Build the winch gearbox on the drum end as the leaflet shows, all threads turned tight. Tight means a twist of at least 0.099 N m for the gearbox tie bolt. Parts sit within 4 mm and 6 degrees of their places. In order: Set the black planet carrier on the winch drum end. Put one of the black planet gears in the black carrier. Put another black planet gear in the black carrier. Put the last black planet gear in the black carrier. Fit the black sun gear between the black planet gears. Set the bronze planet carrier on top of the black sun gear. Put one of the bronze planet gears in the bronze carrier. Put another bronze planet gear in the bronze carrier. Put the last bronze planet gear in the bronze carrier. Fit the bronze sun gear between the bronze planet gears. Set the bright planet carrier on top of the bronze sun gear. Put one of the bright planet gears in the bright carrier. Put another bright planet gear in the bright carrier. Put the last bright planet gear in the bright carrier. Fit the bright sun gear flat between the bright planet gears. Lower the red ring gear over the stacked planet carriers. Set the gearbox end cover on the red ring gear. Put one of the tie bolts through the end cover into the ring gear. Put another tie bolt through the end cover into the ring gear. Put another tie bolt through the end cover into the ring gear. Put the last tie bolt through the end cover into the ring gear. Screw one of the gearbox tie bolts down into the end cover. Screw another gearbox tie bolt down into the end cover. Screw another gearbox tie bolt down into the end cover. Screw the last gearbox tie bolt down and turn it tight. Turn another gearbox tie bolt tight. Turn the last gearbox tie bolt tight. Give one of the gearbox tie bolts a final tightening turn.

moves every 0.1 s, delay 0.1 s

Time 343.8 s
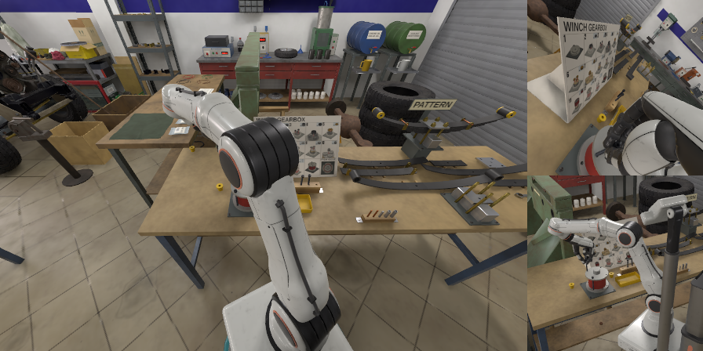C543 R474618390504600492599497510000t522559675i533574677m508574677r485561579l469559572e502544305

R501521500
R501523498
R501520498t500504499i500497499m500498499
R501511499t501505498
R501503499t501506498i499497499m500497498
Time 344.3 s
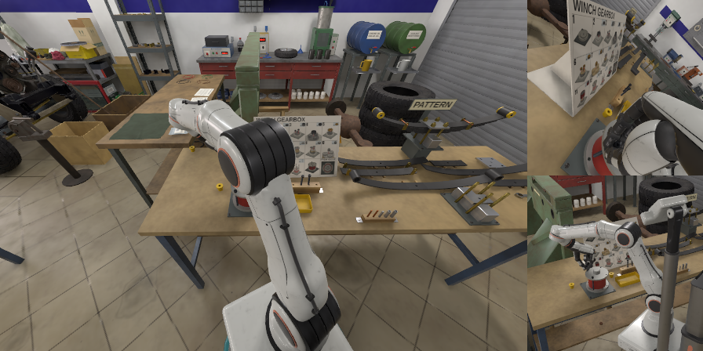C543 R474630390503599490599498510000t522559675i533573677m508574677r485561579l469559572e501545306

hold
hold
R501502499500500502500t500501500i500499500m500499500
R502505499500500503500
R502503499501500503500
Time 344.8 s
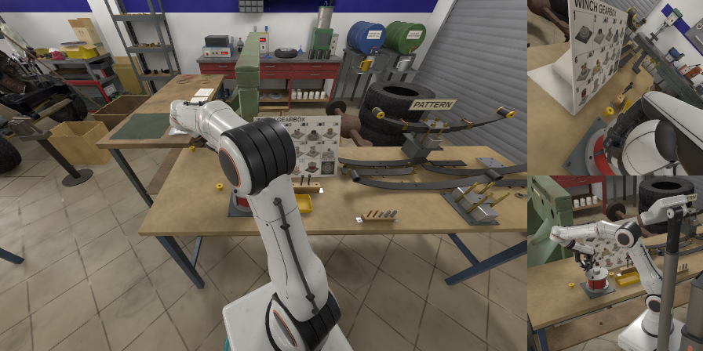C543 R474631390501600491599500510000t522560675i533573677m509573676r485561579l469559572e501544306

R501499499
Rt500503499
Rt500504499i499498499
Rm500498499
hold
Rt501504498
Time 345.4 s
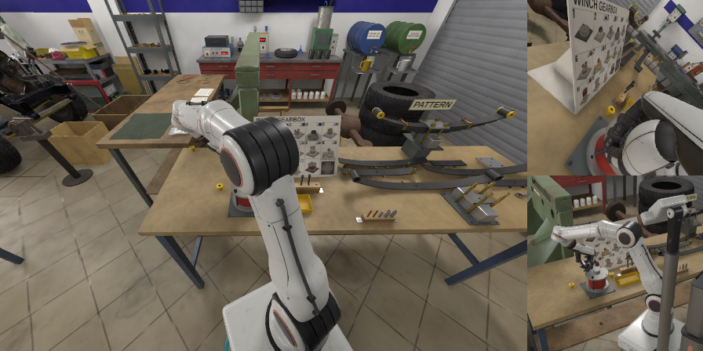C543 R474631390499600492599502510000t522560675i533573677m509573677r485561579l469559572e502544305

Rt500500499i500501500m500502500r500499502l501499502
Rt500492501i501509501m500508501r500499506l501497508
Rt499487502i501511501m500513501r501495510l501498507
Rt500488502i501512501m500512501r500497510l501498509
Ri500510501m501508501
